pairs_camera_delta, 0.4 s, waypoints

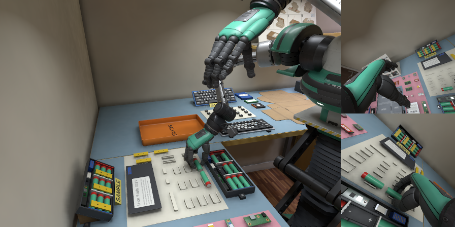R 101 189 821, 3 91 42, -98 12 -18, 20, tips 15 26 125, 24 62 126, 6 61 126, -10 40 66, -21 39 60. L 129 -80 467, 3 91 41, 90 -20 39, 96, tips 15 12 123, 21 -106 124, 4 -106 125, -13 -107 122, -28 -104 102. Base. Camera 531, -3 -91 -41

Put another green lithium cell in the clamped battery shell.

R: position x=+1 y=-8 z=-3 rotation rx=+0.0 ry=+0.0 rz=-0.1 grip=-20 thumb thumb_x=+1 thumb_y=+10 thumb_z=-2 index index_x=-1 index_y=-7 index_z=-2 middle middle_x=+0 middle_y=-2 middle_z=-2 ring ring_x=+0 ring_y=+0 ring_z=-4 little little_x=+0 little_y=+0 little_z=-3 | L: position x=+0 y=+0 z=+0 | base forward=+0 left=+0 turn_left=+0.0
